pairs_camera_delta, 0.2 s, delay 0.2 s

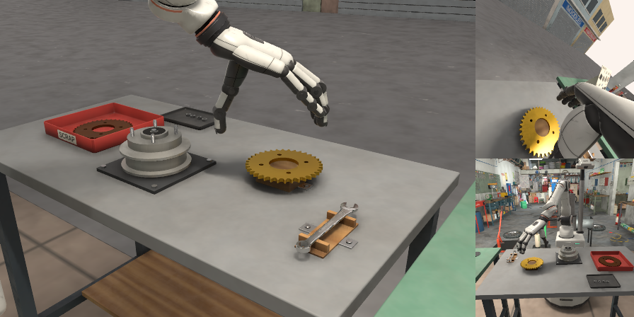R 59 -70 892, 12 90 41, 99 -12 -2, 136, tips 21 -26 169, 30 159 170, 6 160 172, -18 161 167, -39 155 141. Base. Camera 409, -1 -92 -39

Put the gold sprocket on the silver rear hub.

position x=+41 y=+33 z=-21 rotation rx=-1.0 ry=+0.9 rz=-0.4 thumb thumb_x=+0 thumb_y=+0 thumb_z=+0 index index_x=+0 index_y=+1 index_z=+1 middle middle_x=+0 middle_y=+0 middle_z=+0 ring ring_x=+0 ring_y=+0 ring_z=+0 little little_x=+0 little_y=+2 little_z=-2 | base forward=+0 left=+0 turn_left=+0.0
